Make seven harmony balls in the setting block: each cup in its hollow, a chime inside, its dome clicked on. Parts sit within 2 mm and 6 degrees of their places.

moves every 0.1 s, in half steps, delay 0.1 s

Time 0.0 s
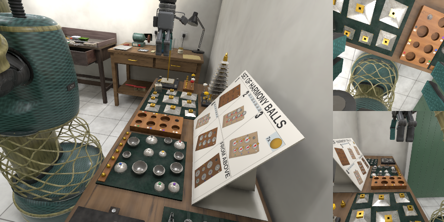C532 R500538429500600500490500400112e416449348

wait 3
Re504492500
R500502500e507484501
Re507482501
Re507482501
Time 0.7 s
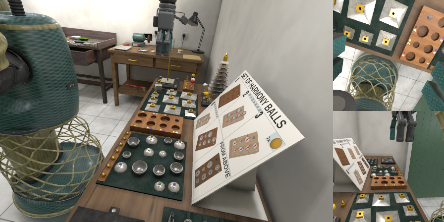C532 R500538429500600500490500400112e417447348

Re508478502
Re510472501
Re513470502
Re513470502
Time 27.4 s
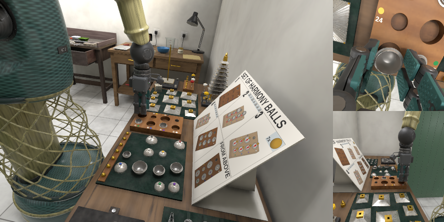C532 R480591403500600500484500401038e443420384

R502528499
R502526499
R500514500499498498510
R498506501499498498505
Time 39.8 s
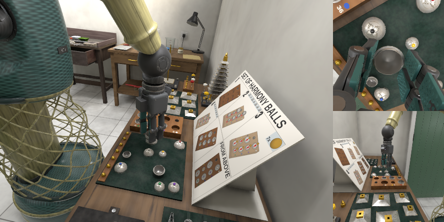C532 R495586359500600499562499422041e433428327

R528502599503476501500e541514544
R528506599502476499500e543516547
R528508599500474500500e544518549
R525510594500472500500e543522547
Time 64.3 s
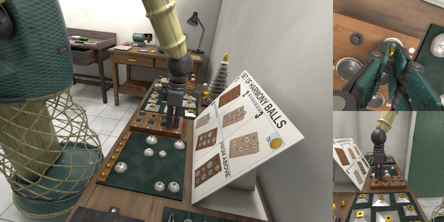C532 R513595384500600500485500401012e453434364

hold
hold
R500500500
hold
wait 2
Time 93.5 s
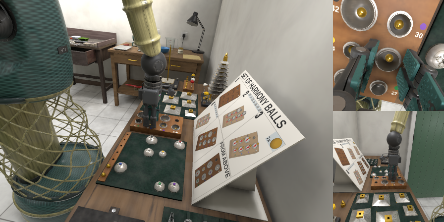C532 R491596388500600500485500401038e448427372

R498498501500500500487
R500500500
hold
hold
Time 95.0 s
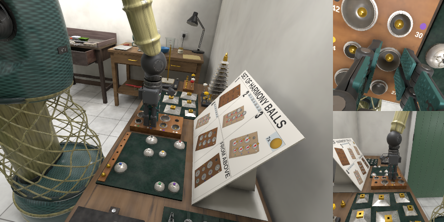C532 R491595388500600500485500401030e447426370

R498494501496500500500e497494520
R499496503493502499500e499494535
R501498502499500498500
R502500499504500500500
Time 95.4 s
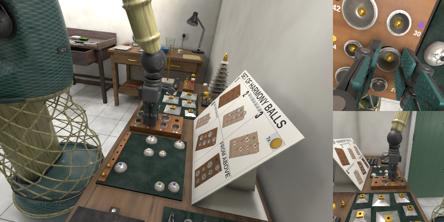C532 R491594388500600497484497401030e447425374

hold
R499500498503500501500
R499498503
hold
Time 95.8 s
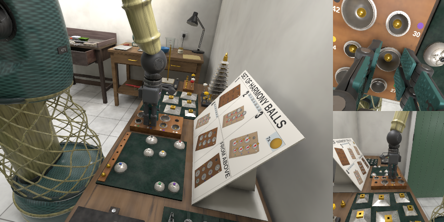C532 R491594388499600500484500401030e447425370

hold
R500504500
R498508501
R500508500
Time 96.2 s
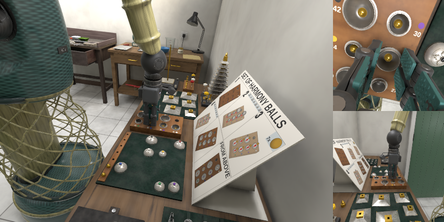C532 R491594388499600500484500401030e447426370

R500508500500500500510
R500504500500500500508
R500502500
hold
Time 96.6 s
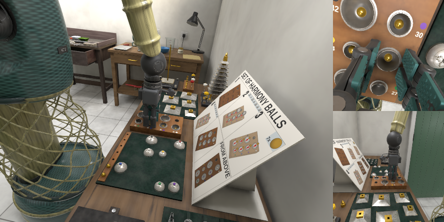C532 R491596388499600500484500401040e448427370

hold
hold
R498490497
R493478488500500500496
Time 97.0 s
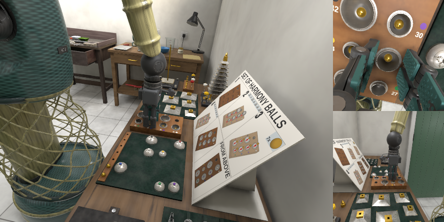C532 R491596388499600500484500401039e448427371

R480474468
R467476445500500500496
R460484429
R452492419500500500497
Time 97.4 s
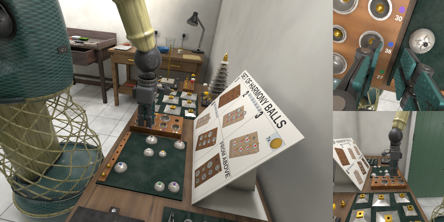C532 R486591379500600500485500401031e443422365

R450498416
R450500416
R450502416e469494441
R450504416e470496443
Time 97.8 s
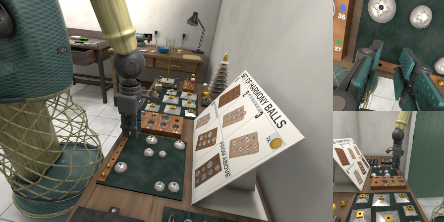C532 R475590360500600501485501401028e436419352

R453508416e472498447
R452510419e474502450
R458510429e479504459
R468508442e486504467
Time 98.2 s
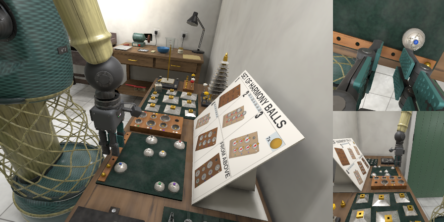C532 R464592342500600501485501401028e429419338

R478508462e493504479
R487506477e498504492
R494502490e500502500
Re502500503
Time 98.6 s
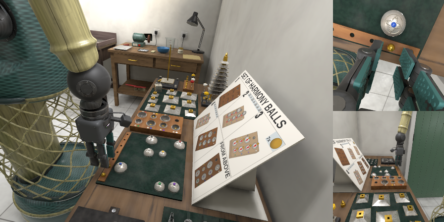C532 R460594334500600501485501401028e426420332

R498500501
hold
R501502502500500500492
R499508503
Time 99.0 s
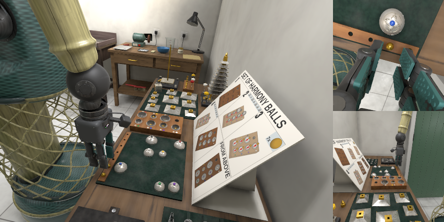C532 R460594334500600500485500401028e426420332

R498516505
R499522503
R501522502
R500516500
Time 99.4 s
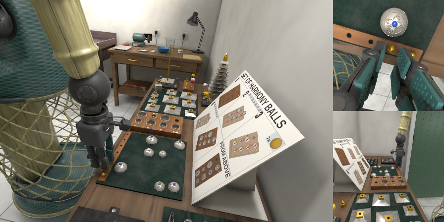C532 R460598335500600501484500401020e430422333

R498512501
hold
hold
hold
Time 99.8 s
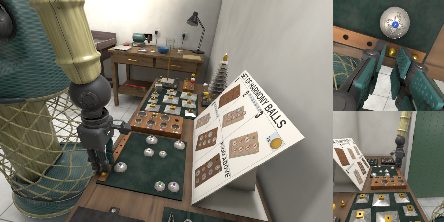C532 R460600335500600501485500401020e433425334

R500500500500500500489
hold
hold
hold
hold
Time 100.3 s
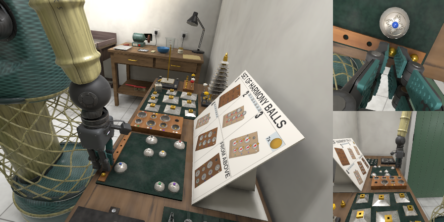C532 R460600335500600501485501401011e433425334

R501498502499500498497
R501498502499500498497
R500500500500500500497
R500500500500500500497
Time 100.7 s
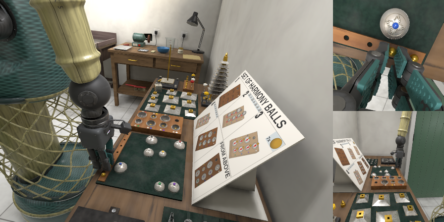C532 R460600335500600500485500401011e433424335

R500494500500500500497
R498480501498500501497
R501466513500500500497
R506452531500500500497e462466505
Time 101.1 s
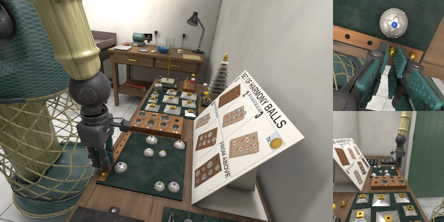C532 R460597335500600500485500401011e432423335

R512452555500500500497e474466526
R519466579500500500497e498474554
R524482596501500502505
R525490601501500502500
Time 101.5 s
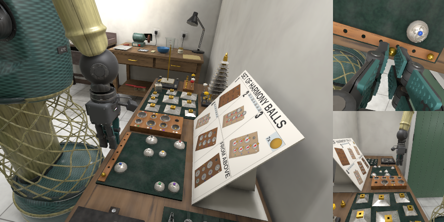C532 R463589349500600500485500401011e427416342

R524494599
R524498599
R524502599
R524504599
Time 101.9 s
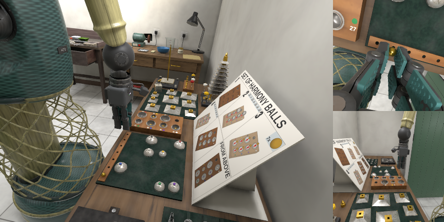C532 R469588371500600499484499401011e433415360

R525504598
R524506596
R521510591
R519510579
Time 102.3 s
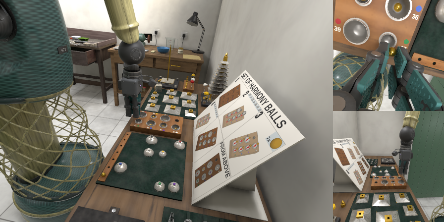C532 R474589394500600499484499401011e439417380

R514508558
R509508536e511510515
R505506520
hold
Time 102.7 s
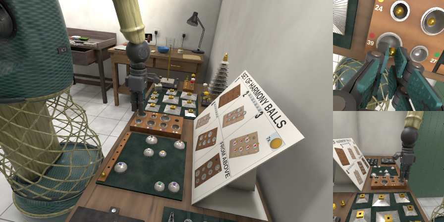C532 R476591403500600500484500401011e441419386

hold
hold
R502510499
R502520499
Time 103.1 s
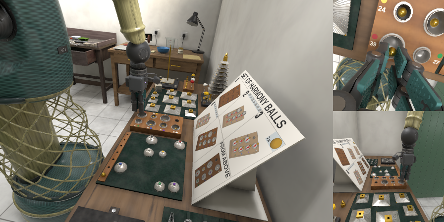C532 R477592404500600500484500401011e442420386

R500518500
R500512500500500500510
R500506500500500500505
hold
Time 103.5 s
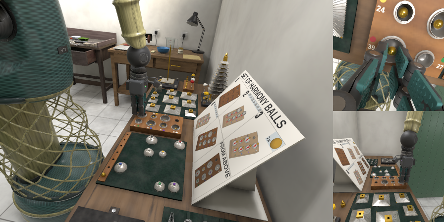C532 R477595403499600500485500401021e444422387

hold
hold
hold
R497492490
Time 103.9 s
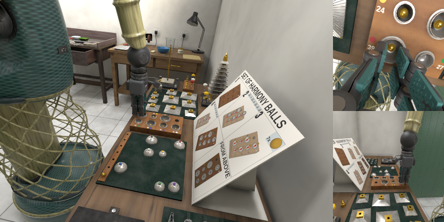C532 R477595403500600500485500401016e444422387

R494484478500500500504
R488480454
R482484427500500500506
R480488411
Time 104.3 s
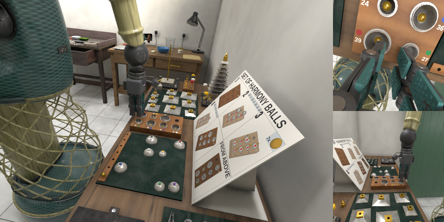C532 R475592396500600500485500401023e442420382

R477492403500500500503
R475496399
R477500398
R477502398
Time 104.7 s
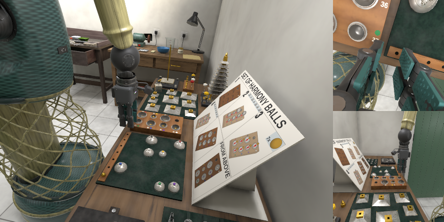C532 R470590374500600501485501401027e437417366

R477502398e478500428
R476504401e476502429
R476506401e473506428
R478508400e473508428
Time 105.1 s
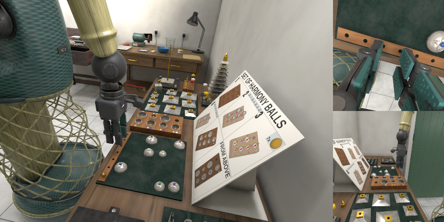C532 R465591352500600501485501401027e432417348

R479508402e472510431
R481508412e477510442
R483510429e481512453
R489508451e491510471
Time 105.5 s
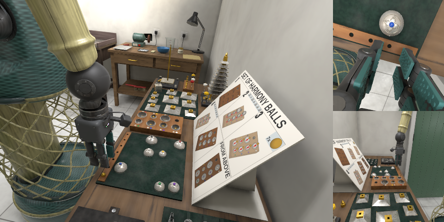C532 R460593332500600501485501401027e425420331

R495506471e497506486
R499504487e502502499
Re505500504
hold
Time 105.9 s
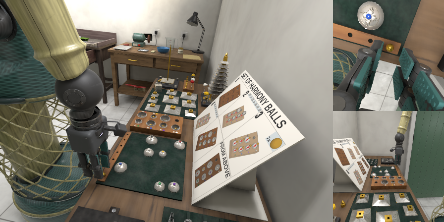C532 R459595326500600501485501401027e423422325

hold
hold
hold
R499498503
hold
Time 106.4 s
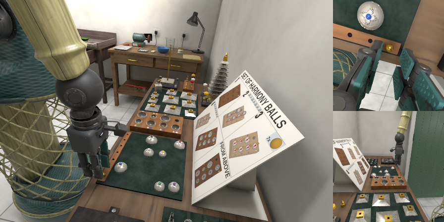C532 R459595326500600501485501401027e423422326

hold
hold
R499514503500500500493
R500528504
R500526504
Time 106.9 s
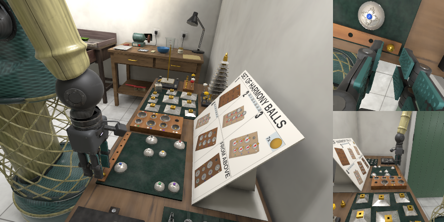C532 R459596327500600501485501401025e425422326

R498516501
hold
hold
R501500502500500500489
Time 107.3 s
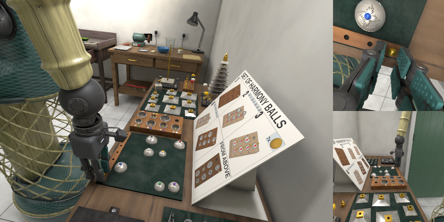C532 R459600327500600501485500401020e429425327

hold
hold
hold
hold
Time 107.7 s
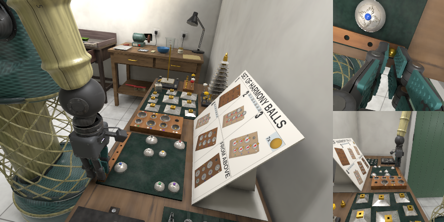C532 R459600327500600501485501401011e429425327

R500500500498500501497
R500500500498500501497
R500500500500500500497
R498498501499500498497
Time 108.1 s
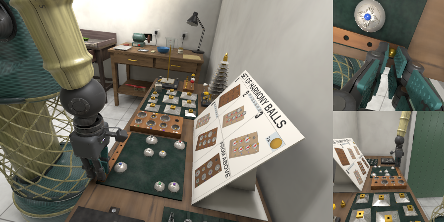C532 R459600327499600500485500401011e430425328

R498498501499500498497
R501500502500500500497
R500500500500500500497
R500500500500500500497
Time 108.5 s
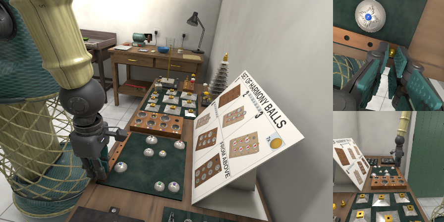C532 R459600327500600500485500401011e430425329

R500498500500500500497
R499492503500500500497
R500480504500500500497e477486492
R506466522500500500497
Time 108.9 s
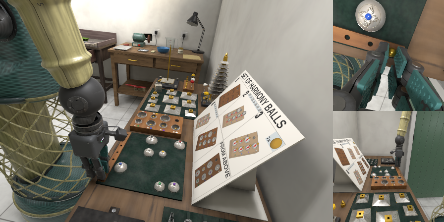C532 R459598327500600500485500401011e428423328

R513454548500500500497
R518456573500500500497
R521466591500500500497
R524478599501500502505
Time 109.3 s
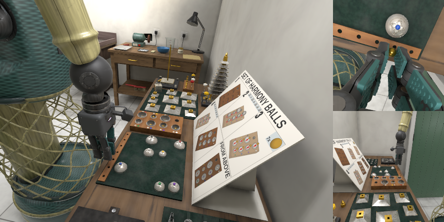C532 R462590339500600500484500401011e425418334

R525488603
R525496603
R526500604
R527502604
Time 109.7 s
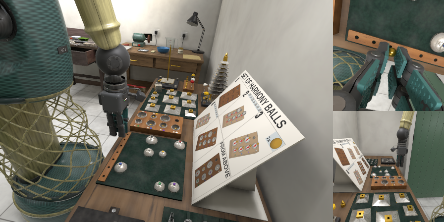C532 R467588361499600499484499401011e430415352

R527506604
R524510596e527512560
R519512583e524512551
R515510563e519512538
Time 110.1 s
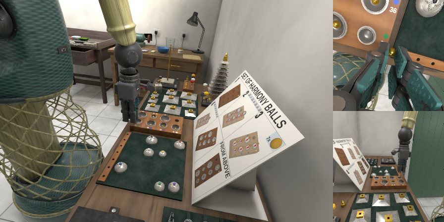C532 R472589383499600499485499401011e437416370

R512508542
R507506524
hold
hold
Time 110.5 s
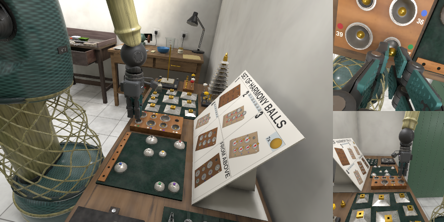C532 R475591391500600500485500401011e440418377

hold
hold
R500510500
R500518500
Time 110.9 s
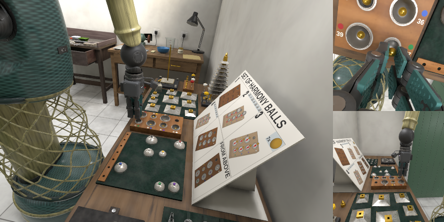C532 R475591391500600500485500401011e440418377

R500518500
R500512500500500500510
R500506500500500500505
hold
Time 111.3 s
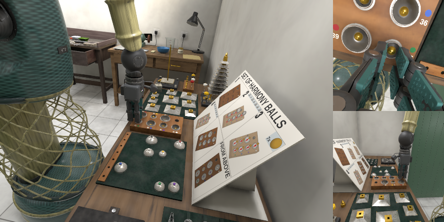C532 R474595391499600500485500401017e443421378

hold
hold
hold
R505490497
R516480491499500498513
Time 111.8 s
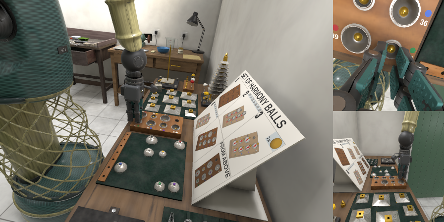C532 R475595391499600500485500401017e443421378

R536478478
R557482466500500500523
R574488456
R583494449500500500506
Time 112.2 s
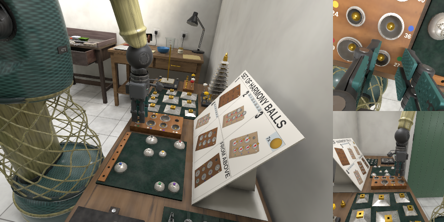C532 R484590385500600500485500401043e442421367

R583498449
R586502449e520536438
R583506449e522542442
R582510450e523542455
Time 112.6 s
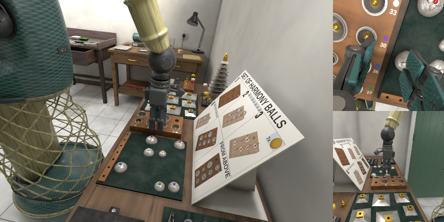C532 R501590375500600500485500401047e445427357

R571510458e524538468
R558510468e520532475
R540508477e515524485
R524508486e510516494
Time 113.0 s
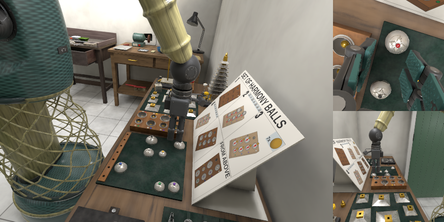C532 R517592365499600500484500401047e450435348

R510502494e504506500
Re501500502
hold
hold
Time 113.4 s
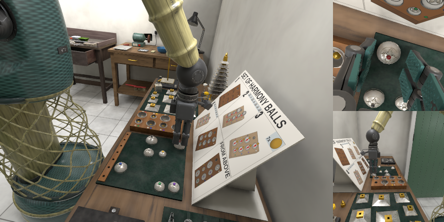C532 R520593363500600500484500401047e451438347

R500514500
R500526500
R500530500
R500526500
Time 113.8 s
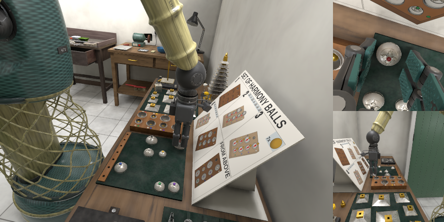C532 R520597363500600500484500401047e454440347

R498520501
R498514501
R500508500
hold
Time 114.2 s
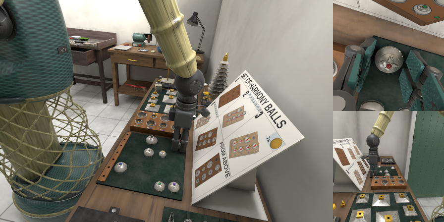C532 R520601363500600500484500401047e455442348

hold
R500498500500500500486
hold
hold
